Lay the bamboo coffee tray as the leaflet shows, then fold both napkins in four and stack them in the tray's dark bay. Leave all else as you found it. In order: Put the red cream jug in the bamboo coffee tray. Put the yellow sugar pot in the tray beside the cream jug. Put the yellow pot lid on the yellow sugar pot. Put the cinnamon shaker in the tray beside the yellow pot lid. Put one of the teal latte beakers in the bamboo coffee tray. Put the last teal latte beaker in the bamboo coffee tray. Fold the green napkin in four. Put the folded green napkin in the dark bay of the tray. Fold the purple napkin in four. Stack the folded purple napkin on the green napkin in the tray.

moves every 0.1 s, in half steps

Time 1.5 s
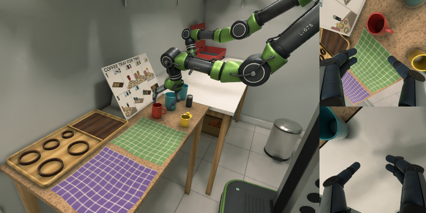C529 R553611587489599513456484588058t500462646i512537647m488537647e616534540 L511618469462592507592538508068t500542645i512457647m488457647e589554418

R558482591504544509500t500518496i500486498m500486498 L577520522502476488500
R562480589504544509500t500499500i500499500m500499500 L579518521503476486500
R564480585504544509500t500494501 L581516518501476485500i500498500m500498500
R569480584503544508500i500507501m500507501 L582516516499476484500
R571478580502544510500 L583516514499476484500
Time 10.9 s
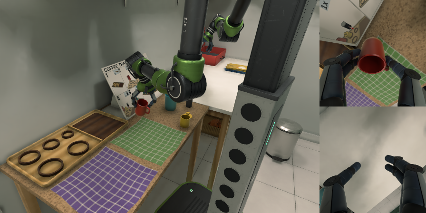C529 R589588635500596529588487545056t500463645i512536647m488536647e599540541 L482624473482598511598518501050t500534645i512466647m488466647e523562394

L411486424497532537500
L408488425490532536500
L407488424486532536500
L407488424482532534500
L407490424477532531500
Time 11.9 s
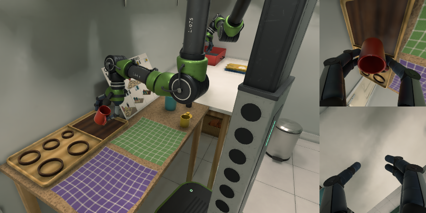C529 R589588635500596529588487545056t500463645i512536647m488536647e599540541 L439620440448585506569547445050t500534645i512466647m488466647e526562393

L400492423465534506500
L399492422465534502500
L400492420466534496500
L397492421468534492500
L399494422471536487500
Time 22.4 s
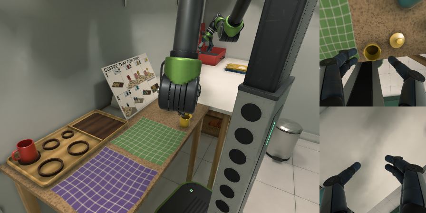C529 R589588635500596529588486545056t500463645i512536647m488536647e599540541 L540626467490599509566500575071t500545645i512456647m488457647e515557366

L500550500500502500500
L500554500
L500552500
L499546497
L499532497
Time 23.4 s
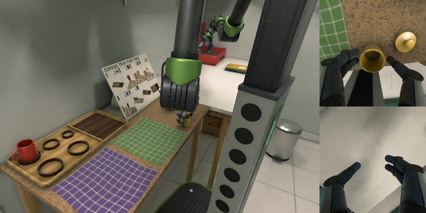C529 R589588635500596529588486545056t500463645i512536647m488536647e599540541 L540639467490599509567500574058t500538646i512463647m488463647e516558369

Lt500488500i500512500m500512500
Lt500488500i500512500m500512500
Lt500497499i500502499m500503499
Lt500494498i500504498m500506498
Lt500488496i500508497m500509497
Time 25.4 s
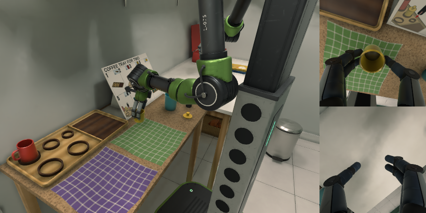C529 R589588635500596529588486545056t500463645i512536647m488536647e599540541 L477627456488599505529499596044t500531645i512470646m488469647e542558376

L368496455499470502500
L368496454499470502500
L369496452498472504500
L371498448497472501500
L372498447497472501500
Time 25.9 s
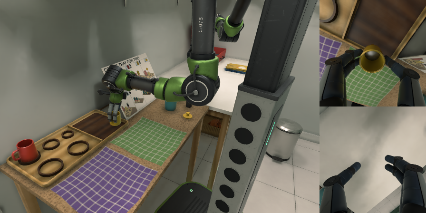C529 R589588635500596529588486545056t500463645i512536647m488536647e599540541 L450627446487599502508499600044t500531645i512470646m488469647e535561390

L370498446499472502500
L371498444499472502500
L374498443499472502500
L376498439499472502500
L377498438499472502500
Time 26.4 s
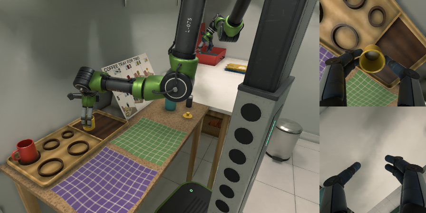C529 R589588635500596529588486545056t500463645i512536647m488536647e599540541 L425627436487599499489499599044t500531645i512470646m488469647e517562397

L378500436499472502500
L379502434499472502500
L382506432499472502500
L388508430500472500500
L405514436500476500500
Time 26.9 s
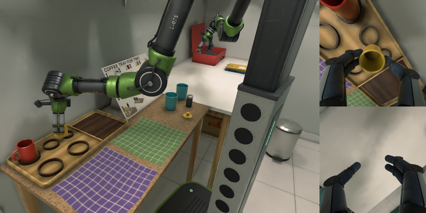C529 R589588635500596529588486545056t500463645i512536647m488536647e599540541 L396628421487599496467500594044t500531645i512470646m488469647e496559399

L425516449500482500500
L456512468499490502500
hold
L497500494
hold
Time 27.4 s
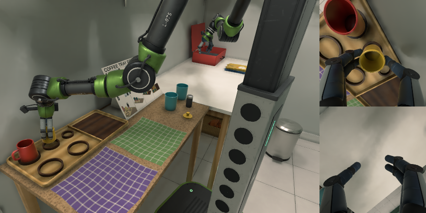C529 R589588635500596529588486545056t500463645i512536647m488536647e599540541 L389631416487599495461500592044t500531645i512470646m488469647e487556398

hold
hold
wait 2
L502498501
hold
hold
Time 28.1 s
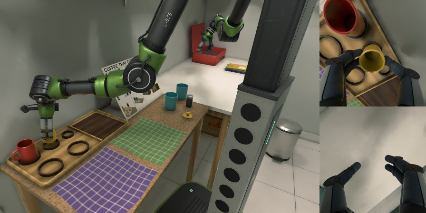C529 R589588635500596529588486545056t500463645i512536647m488536647e599540541 L389631416487599495461500592044t500531645i512470646m488469647e487556398

hold
hold
L502510496
L502520496
L502528496
L501526498
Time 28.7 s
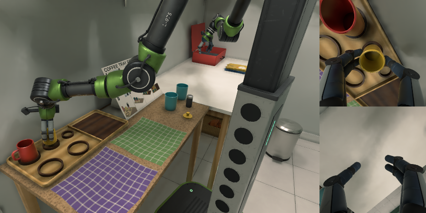C529 R589588635500596529588486545056t500463645i512536647m488536647e599540541 L389633416487599495461500592044t500531645i512470646m488469647e486555398

L501526498
L501522498
L501516498
hold
hold
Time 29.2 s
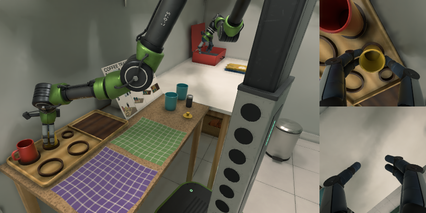C529 R589588635500596529588486545056t500463645i512536647m488536647e599540541 L389638416487599495461500592044t500531645i512470646m488469647e485555398

hold
Lt500491498i500507499m500509498
Lt500497500i500502500m500503500
Lt500501500i500499500m500499500
Lt500502500i500498500m500498500
Lt500503500i500497500m500497500
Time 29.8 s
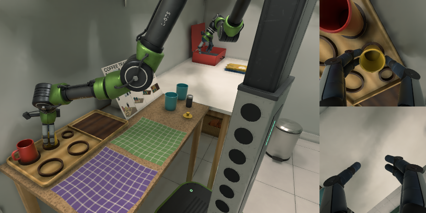C529 R589588635500596529588486545056t500463645i512536647m488536647e599540541 L389638416487599495461500592047t500532645i512469646m488468647e485555398

Lt500504500i500496500m500496500
Lt500507500i500494500m500494500
Lt500505500
Li500496500
hold
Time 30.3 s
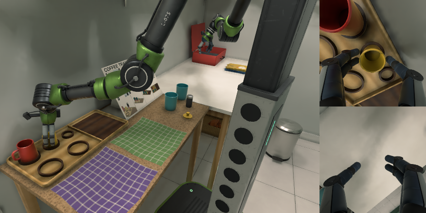C529 R589588635500596529588486545056t500463645i512536647m488536647e599540541 L389638416487599495461500592060t500539645i512462646m488462647e485555398

L501494498
L501472498
L504448500
L519432508500504500500
L543430518501508498500t500496500i500504500m500504499
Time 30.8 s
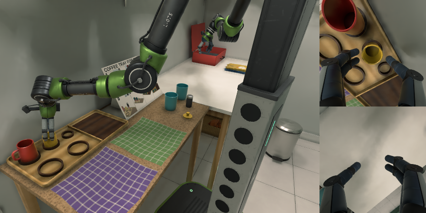C529 R589588635500596529588486545056t500463645i512536647m488536647e599540541 L390629417487599495462500593060t500539645i512462646m488462647e488556398

L574444532499514497500t500493501i500507501m500506500
L598464545500518496500t500496500i500503500m500503500
L614480553500522496500t500498500i500502500m500503500
L621490557502522496500t500495500i500505500m500505500
L622494555502522496500
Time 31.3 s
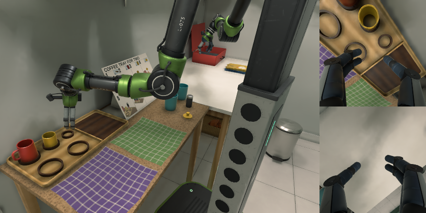C529 R589588635500596529588486545056t500463645i512536647m488536647e599540541 L412623427488599497476500597047t500532645i512468647m488468647e506561398

L622498555502524496500i500505500m500505500
L622500555502524496500t500496499i500504499m500504499
L622502555502524496500t500499500i500502500m500502500
L621502557501522494500
L621502557501522494500
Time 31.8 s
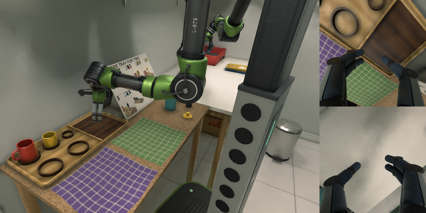C529 R589588635500596529588486545056t500463645i512536647m488536647e599540541 L439623440490599499493501600039t500529645i512472647m488472646e526562395

L620502556500524496500
L621504554502524496500
L621504554502524496500
L622506555503524495500
L622506555503522495500
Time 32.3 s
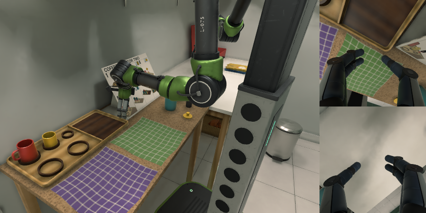C529 R589588635500596529588486545056t500463645i512536647m488536647e599540541 L463624451492600500509501600040t500529645i512472647m488472647e537560386

L621506557502522496500
L620506556500524496500
L620506556500524496500
L621506557501524494500
L621508557501522494500
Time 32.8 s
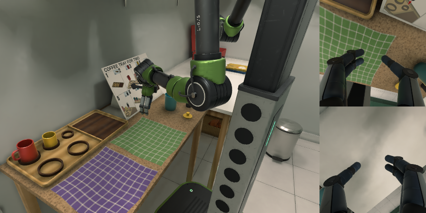C529 R589588635500596529588486545056t500463645i512536647m488536647e599540541 L489625463494600500526501597040t500529645i512472647m488472647e536559375

L621508557500522496500
L621508557500524496500
L623506558502524496500
L623508558501524494500
L623508558501522494500
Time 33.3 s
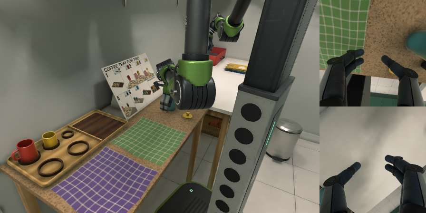C529 R589588635500596529588486545056t500463645i512536647m488536647e599540541 L518627476497600500544501590040t500529645i512472647m488472647e526560375

L623510558500522496500
L621512557500522496500
L617516557500522496500
L603518549500520496500
L581520540500516496500
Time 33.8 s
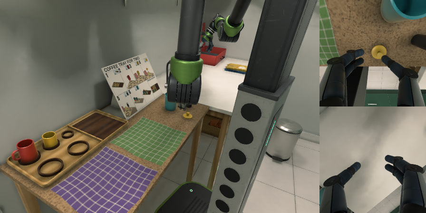C529 R589588635500596529588486545056t500463645i512536647m488536647e599540541 L540630487498600500556501583040t500529645i512472647m488472647e521562387

L551514524
hold
hold
hold
hold
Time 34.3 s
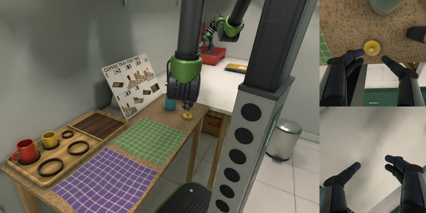C529 R589588635500596529588486545056t500463645i512536647m488536647e599540541 L547632490500600500560500580040t500529645i512472647m488472647e521562392

hold
L499520497
L499542497500502500500
L499556497
L500552500
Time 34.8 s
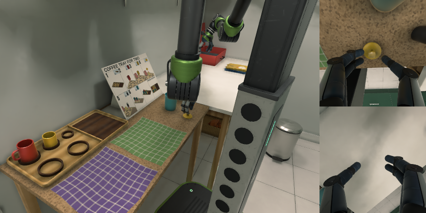C529 R589588635500596529588486545056t500463645i512536647m488536647e599540541 L546639490500600499560500580040t500529645i512472647m488472647e521562393

L499536497
hold
hold
Lt500496500i500505500m500504500
Lt500495500m500505500
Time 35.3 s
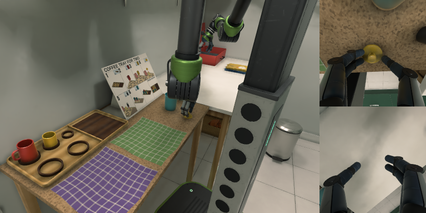C529 R589588635500596529588486545056t500463645i512536647m488536647e599540541 L546642490500600500560500580036t500527645i512474647m488474647e521562394

Lt500495500i500505500m500505500
Lt500495500i500505500m500505500
Lt500495500i500505500m500505500
Lt500495500i500505500m500505500
Lt500495500i500505500m500505500
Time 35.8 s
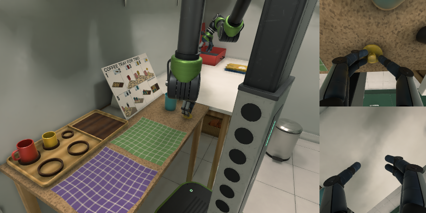C529 R589588635500596529588486545056t500463645i512536647m488536647e599540541 L546642490500600500560500580021t500520645i512481647m488481647e521562394

Lt500495500i500505500m500505500
Lt500495500i500505500m500505500
Lt500495500i500506500m500505500
Lt500499500i500506500m500505500
Lt500499499i500502499m500501499
Lt500495498i500504498m500502499
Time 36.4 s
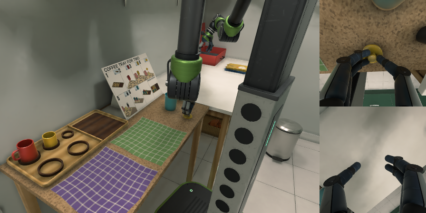C529 R589588635500596529588486545056t500463645i512536647m488536647e599540541 L546642490500600500560500580013t500516646i512486647m488486647e521562394

Lt500491496i500505497m500504498
L499494497t500490496i500507497m500506498
L492474494500498500500
L477452488500494500500
L447446472502488501500
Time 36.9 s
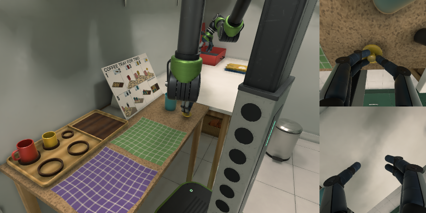C529 R589588635500596529588487545056t500463645i512536647m488536647e599540541 L544637489500600500559500581010t500514645i512486647m488487646e521562392

L414452457502482501500
L392464443500476500500
L380472440500474500500
L379478439499472502500
L377480438499472502500
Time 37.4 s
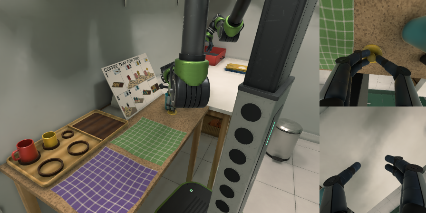C529 R589588635500596529588486545056t500463645i512536647m488536647e599540541 L523631479501600500545499589010t500514645i512486647m488487646e523561378

L377482438499472502500
L375484437499472502500
L375486437499472502500
L375486437499472502500
L375486437499472502500
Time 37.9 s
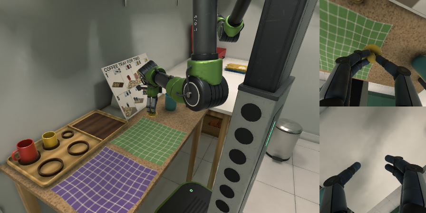C529 R589588635500596529588487545056t500463645i512536647m488536647e599540541 L494627465501600500524499597010t500514645i512486647m488487646e534559375

L374486439499472502500
L374486439499472502500
L374486439498472504500
L375488437498472504500
L373488436499472502500
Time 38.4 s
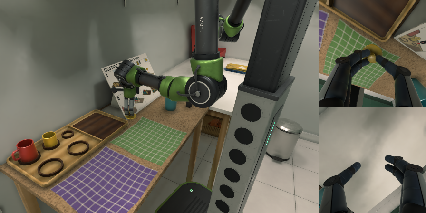C529 R589588635500596529588487545056t500463645i512536647m488536647e599540541 L467624453501600500503499600010t500514645i512486647m488487646e537560384

L373488436499472502500
L373488436499472502500
L372488438497472501500t500493498i500508497
L372488438497472501500
L372488438499472502500
